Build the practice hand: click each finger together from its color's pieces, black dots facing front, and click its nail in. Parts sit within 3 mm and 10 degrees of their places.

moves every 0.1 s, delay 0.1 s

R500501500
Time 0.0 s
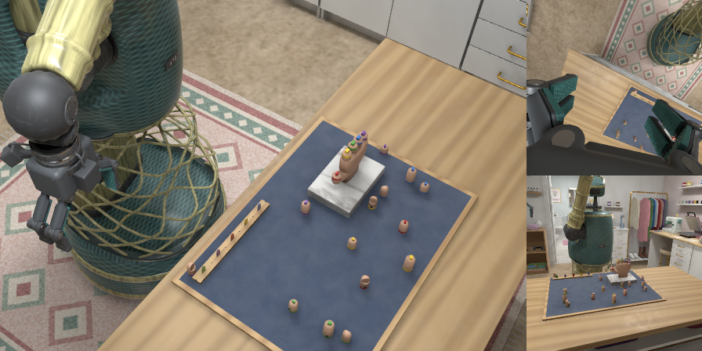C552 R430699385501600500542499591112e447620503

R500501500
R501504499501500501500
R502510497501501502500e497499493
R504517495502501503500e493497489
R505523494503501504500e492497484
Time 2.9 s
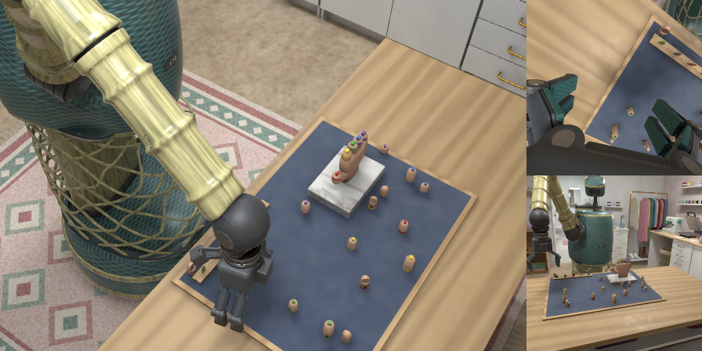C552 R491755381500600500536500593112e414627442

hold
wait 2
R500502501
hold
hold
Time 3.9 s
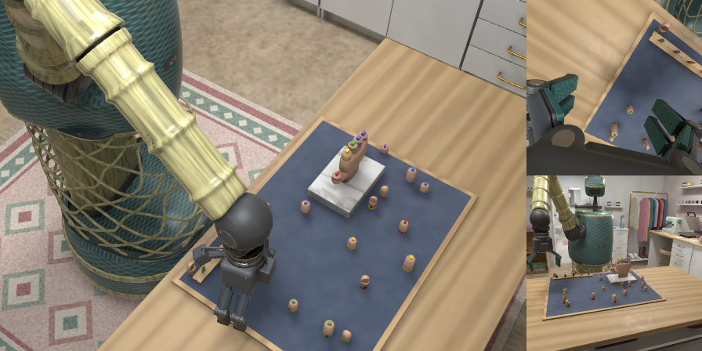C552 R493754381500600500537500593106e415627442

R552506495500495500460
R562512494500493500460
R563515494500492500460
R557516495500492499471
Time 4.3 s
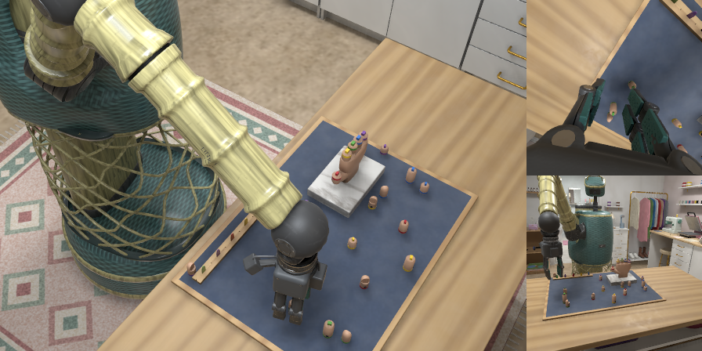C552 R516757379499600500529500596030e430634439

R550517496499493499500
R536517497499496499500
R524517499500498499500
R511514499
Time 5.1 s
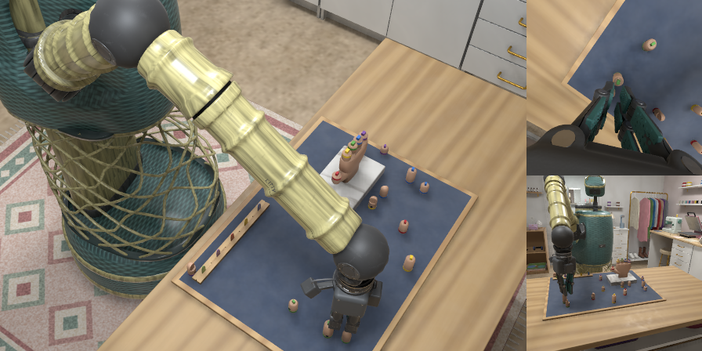C552 R536768377500600500521500598013e449649434

hold
R499501501
hold
hold
hold
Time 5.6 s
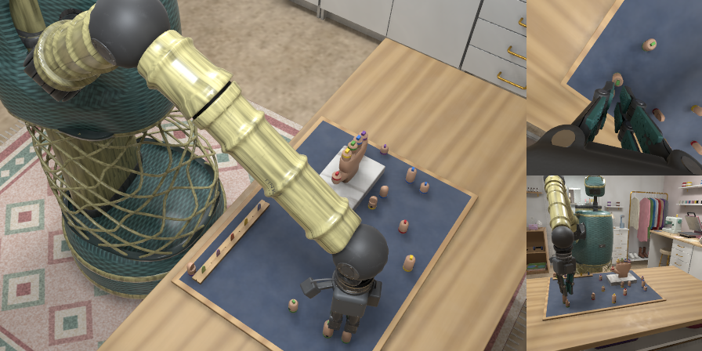C552 R536769377500600500521500598013e449649433

R497507501500502500500
R495512501500503500500
R496512501
R498508500
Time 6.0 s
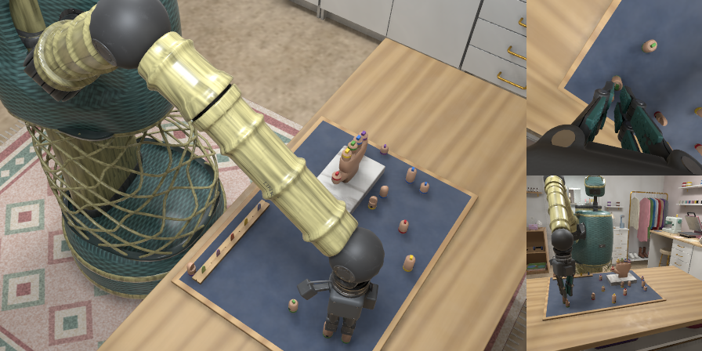C552 R535772377500600500523500597013e450649433

hold
hold
R500502501500500500487
hold
hold
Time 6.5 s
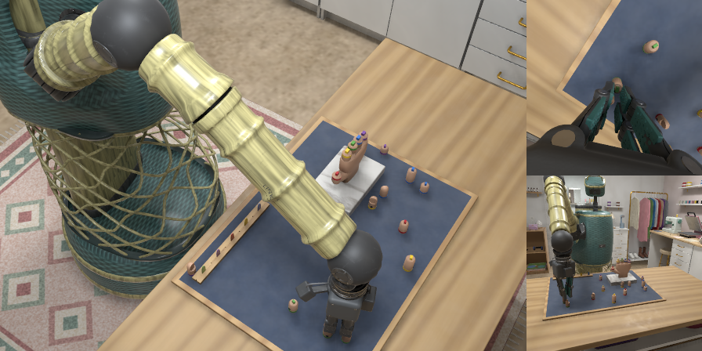C552 R534773377500600500523500597013e450650433

hold
R500502500
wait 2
R500495501
R501487504499501500500
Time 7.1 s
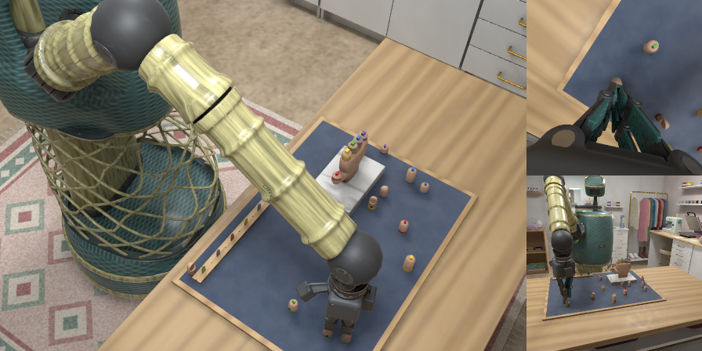C552 R534773377500600501523499597005e450650433

R502476515499503500500
R503469529500505500500
R504467542500512500500
R505469549500520500500e500471542
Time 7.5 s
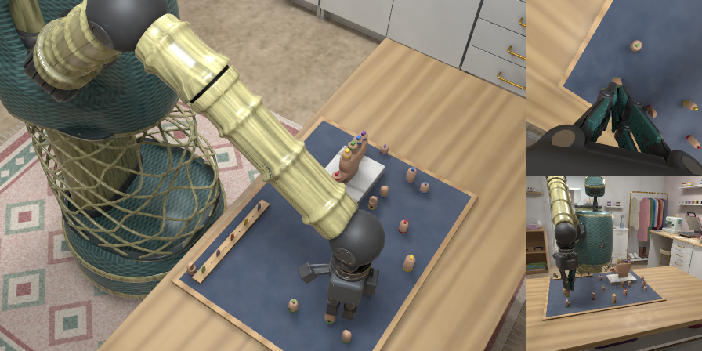C552 R535766381500600500526500596005e448643439

R505472552500529500500
R505474553501536500500
R506475554501540500500
R506476555500541500500
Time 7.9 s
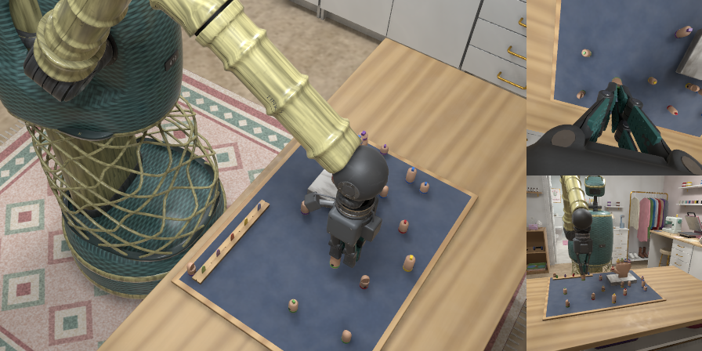C552 R537752403501600499558500581005e449631461

R506477555500541500500
R506478555500542500500
R506479555501541500500
R506480555501541500500e504498567
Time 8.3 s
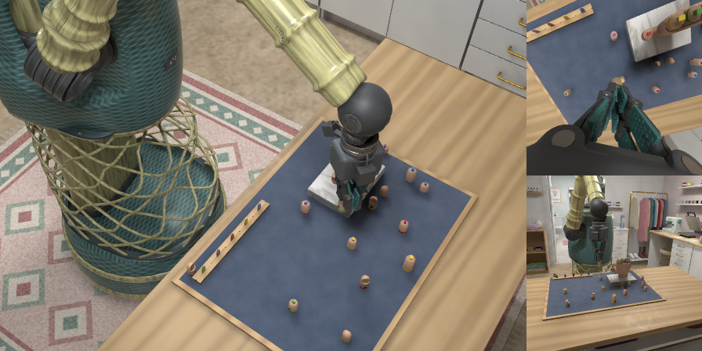C552 R540740430501600499597500525005e454625493

R506481554501540500500e494495548
R505484551501538500500e484491527
R504487544501532500500e482491514
R504491537501524500500e485493507
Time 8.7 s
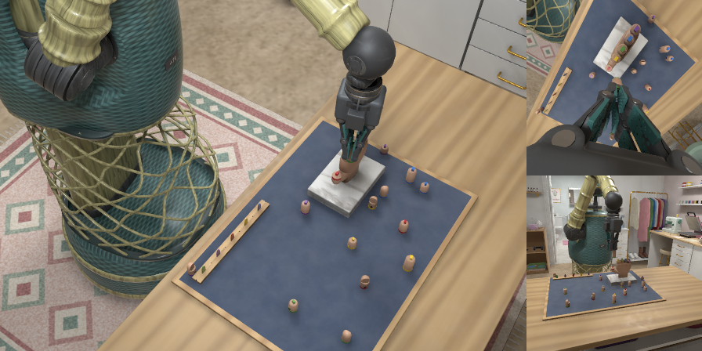C552 R542732453500600499594500465005e452622515

R504497527500515500500e488494499
R503502518500507500500e491495492
R501508509501503500500e495497488
R500511503e498498487
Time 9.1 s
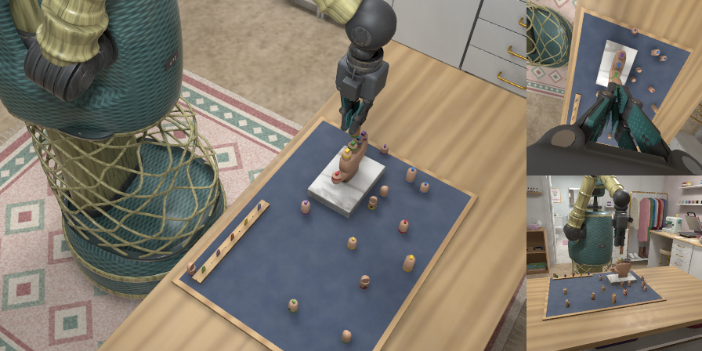C552 R543729466500600499582500443005e447620516

R500511500e499498486
R500509500e499499488
R500506500e499500493
R500504500
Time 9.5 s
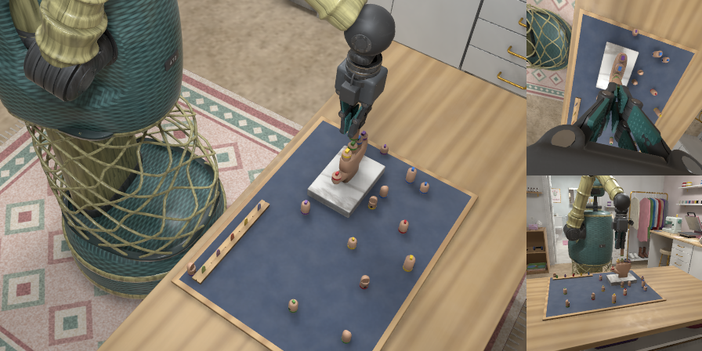C552 R543733466500600500582500442005e446619510

hold
hold
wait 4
R501505501
R501509502
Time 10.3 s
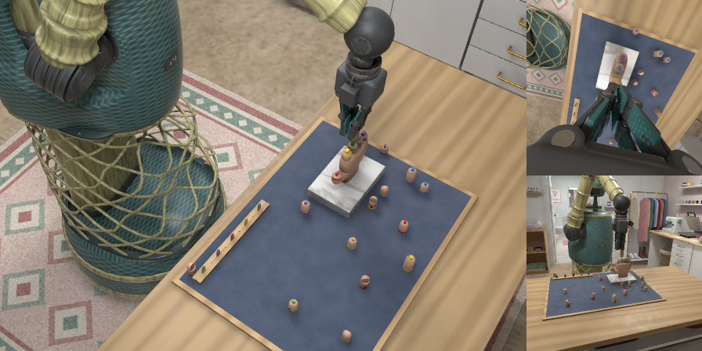C552 R543734466500600500582500442005e446620510

R501509502
R500507501
R500508500
R500511500
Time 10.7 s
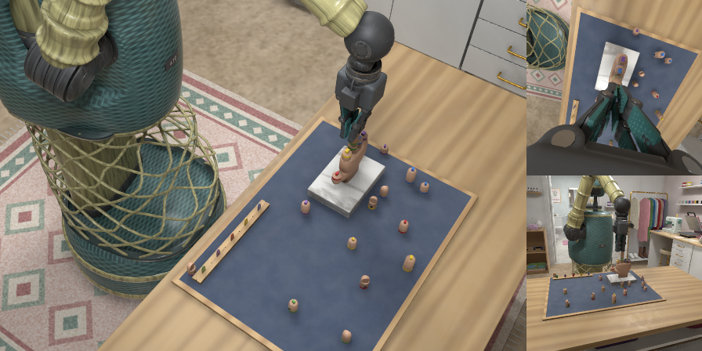C552 R544737467500600500582500442005e448620510

R500514500
R500518501
R501519501
hold
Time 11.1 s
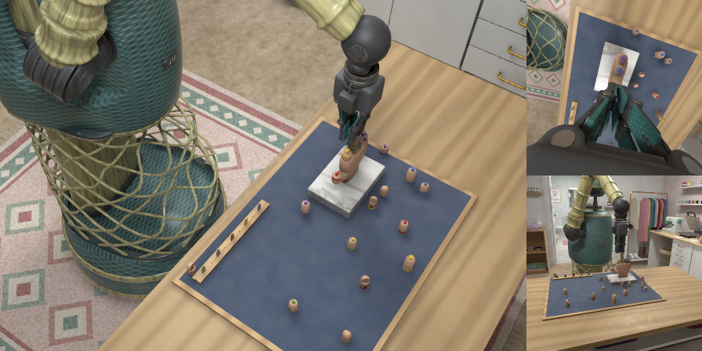C552 R543739467501600501582499442005e448620509

hold
R501509501
R501500501
R501498501
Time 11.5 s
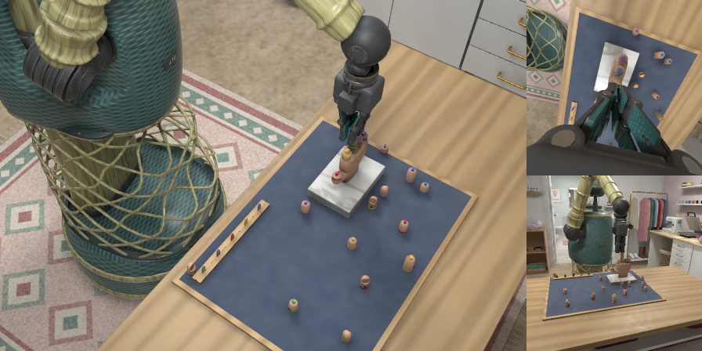C552 R543739467501600501582500442005e448620508

hold
hold
hold
R500501500
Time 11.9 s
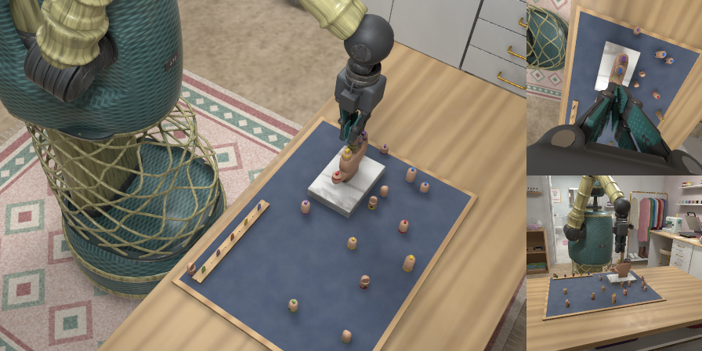C552 R544739467499600500582501442005e449621510

hold
hold
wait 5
R500501500500500500510
R500501500500500500507
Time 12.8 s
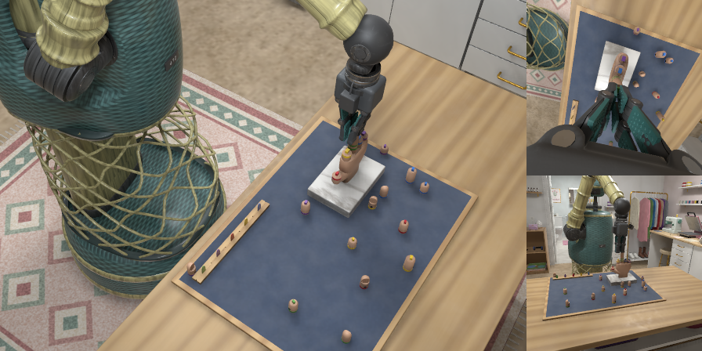C552 R543739467500600500582500442005e449621510

hold
hold
R500500500
R500494498
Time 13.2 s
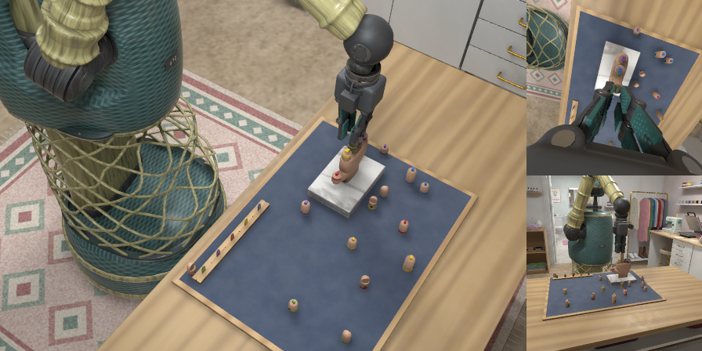C552 R544738467500600500582500442013e449621510

R498490492500499500500
R492497481500498500500
R486510470500496500500
R478525465500493500500
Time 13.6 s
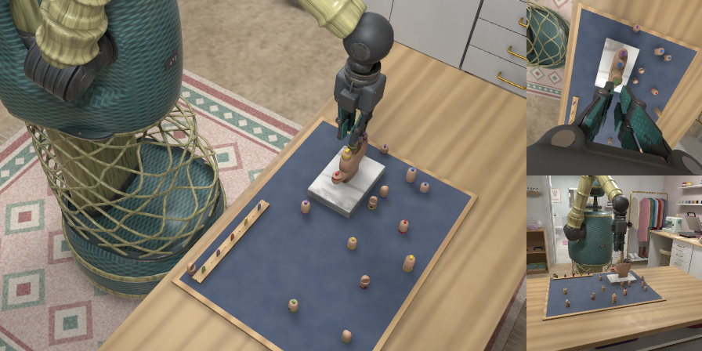C552 R542736463500600500583500444013e447620507

R471536466500492500500
R467541473500491500500
R466543481500490500500e494501470
R470541489499492500500e497502475
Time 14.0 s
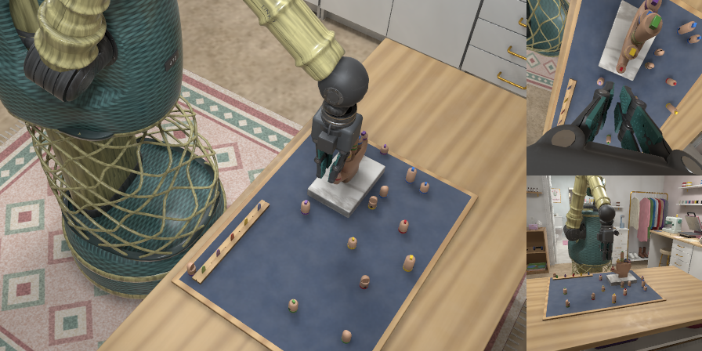C552 R531750448500600501589501453013e446620494

R476538494499494500500e502504482
R486531498
R493525500500498500500
R497518500
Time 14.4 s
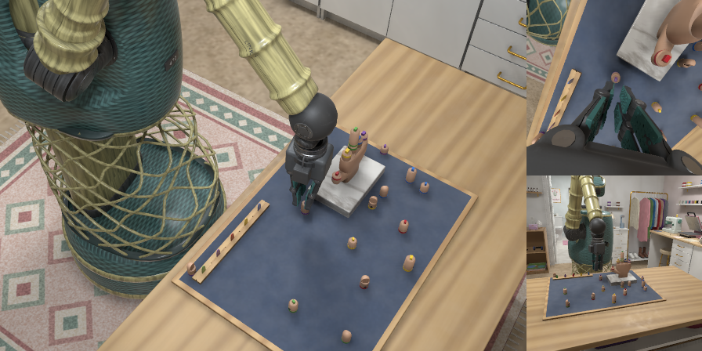C552 R520766445500600500592500462013e446622485

R499512500
R500506500
R500504501
hold
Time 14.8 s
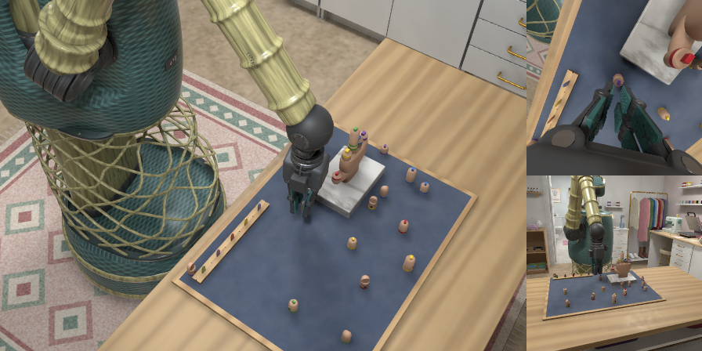C552 R520771445500600500593500463013e449624483

hold
hold
R501506502
R503511504
